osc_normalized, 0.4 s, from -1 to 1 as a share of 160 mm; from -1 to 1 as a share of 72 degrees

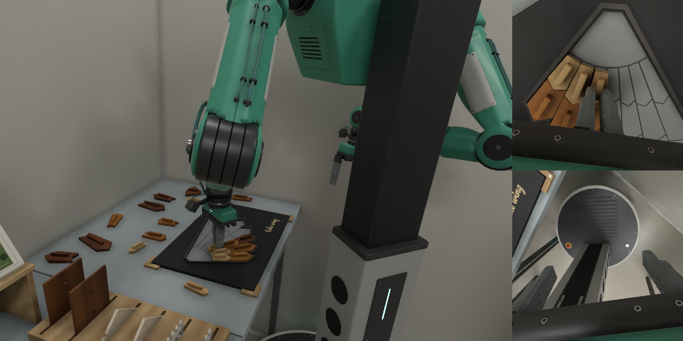R 176 -132 179, -2 15 -99, 12 -98 -16, 110. L 156 304 39, -1 0 -100, 97 24 -1, 7. Base. Camera -623 543 561, 86 -38 -34, -38 -92 7

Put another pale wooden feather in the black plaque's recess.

[0.000, 0.000, 0.000, 0.000, 0.000, 0.000, -1.00, 0.000, -0.013, -0.017, 0.000, 0.000, 0.000, 0.92, 0.000, 0.000, 0.000]
